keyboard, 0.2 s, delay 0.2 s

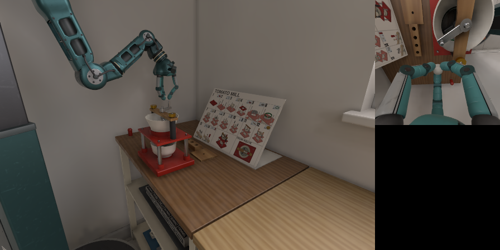R -99 156 866, 0 100 1, -100 0 0, 13, tips 0 -14 151, 13 8 151, -14 8 151. Base. Camera 420, 0 32 95, 100 1 0

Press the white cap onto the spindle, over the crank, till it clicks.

> a4 r5 s33 e1 x13
